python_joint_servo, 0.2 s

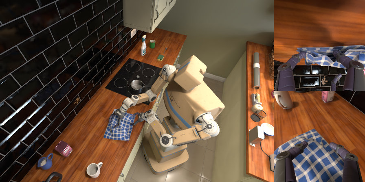R joints 27 -5 -12 90 -14 -67 99, 586 -123 991, 71 24 -66, 32 -95 0, 57, tips 0 -39 146, 0 35 146. L joints 56 -7 -89 83 -35 -60 11, 397 -136 926, 56 -41 -72, 58 82 -2, 71, tips 0 45 146, 0 -43 147. Torso joints 591. Camera 625 515 2165, -24 -60 -77, -94 34 3
right.servo_j([0.464, -0.079, -0.207, 1.564, -0.238, -1.170, 1.736])
right.gripper.move(0.057)
right.move_thumb(0.000, -0.039, 0.146)
right.move_index(0.000, 0.035, 0.146)
left.servo_j([0.974, -0.119, -1.549, 1.444, -0.603, -1.048, 0.188])
left.gripper.move(0.071)
left.move_thumb(0.000, 0.045, 0.146)
left.move_index(0.000, -0.043, 0.147)
torso.move(0.591)

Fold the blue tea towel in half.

right.servo_j([0.525, -0.107, -0.145, 1.448, -0.300, -1.121, 1.701])
right.gripper.move(0.046)
right.move_thumb(0.000, -0.029, 0.146)
right.move_index(0.000, 0.030, 0.146)
left.servo_j([0.974, -0.118, -1.551, 1.443, -0.601, -1.045, 0.188])
left.gripper.move(0.075)
left.move_thumb(0.000, 0.047, 0.146)
left.move_index(0.000, -0.044, 0.147)
